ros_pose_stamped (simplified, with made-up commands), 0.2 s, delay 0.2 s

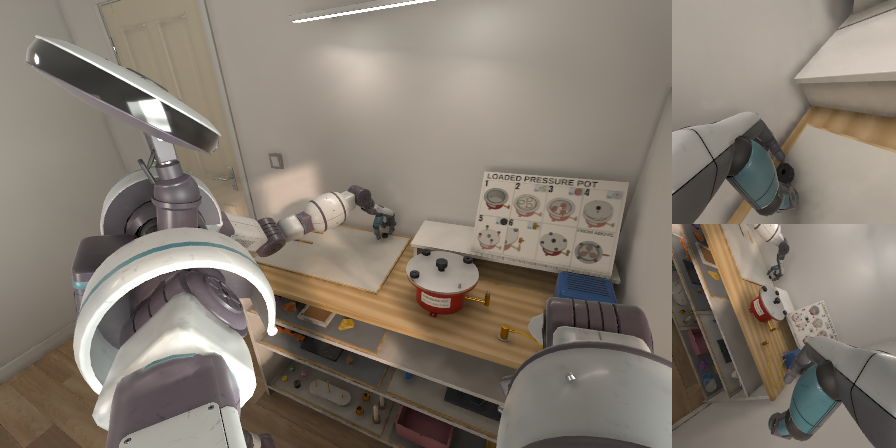R 545 -452 1138, 37 -27 -89, 58 81 -1, 34, tips 21 21 153, 21 96 155, 9 54 93. L 874 511 855, 0 0 -100, -100 -4 0, 30, tips 22 -23 153, 22 -93 155, 9 -55 93. Base. Camera 76 -598 1640, 39 79 -46, 87 -49 -10
right_pose: {position: {x: 0.5451, y: -0.4520, z: 1.1379}, orientation: {x: 0.296, y: 0.925, z: -0.076, w: 0.226}}
right_gripper: {position: 0.0342}
right_thumb: {thumb_x: 0.0214, thumb_y: 0.0205, thumb_z: 0.1534}
right_index: {index_x: 0.0212, index_y: 0.0958, index_z: 0.1546}
right_middle: {middle_x: 0.0086, middle_y: 0.0545, middle_z: 0.0926}
left_pose: {position: {x: 0.8738, y: 0.5107, z: 0.8555}, orientation: {x: 0.721, y: -0.693, z: 0.002, w: 0.001}}
left_gripper: {position: 0.0301}
left_thumb: {thumb_x: 0.0215, thumb_y: -0.0232, thumb_z: 0.1534}
left_index: {index_x: 0.0217, index_y: -0.0930, index_z: 0.1550}
left_middle: {middle_x: 0.0088, middle_y: -0.0546, middle_z: 0.0929}
base: {forward: 0.0000, left: 0.0000, turn_left: 0.000}

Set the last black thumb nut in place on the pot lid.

right_pose: {position: {x: 0.5450, y: -0.4520, z: 1.1377}, orientation: {x: 0.296, y: 0.925, z: -0.076, w: 0.226}}
right_thumb: {thumb_x: 0.0214, thumb_y: 0.0207, thumb_z: 0.1534}
right_index: {index_x: 0.0211, index_y: 0.0958, index_z: 0.1546}
right_middle: {middle_x: 0.0086, middle_y: 0.0546, middle_z: 0.0921}
left_pose: {position: {x: 0.8737, y: 0.5108, z: 0.8558}, orientation: {x: 0.721, y: -0.693, z: 0.002, w: 0.001}}
left_gripper: {position: 0.0177}
left_thumb: {thumb_x: 0.0216, thumb_y: -0.0320, thumb_z: 0.1534}
left_index: {index_x: 0.0233, index_y: -0.0833, index_z: 0.1550}
left_middle: {middle_x: 0.0088, middle_y: -0.0546, middle_z: 0.0930}
base: {forward: 0.0000, left: -0.0001, turn_left: 0.000}
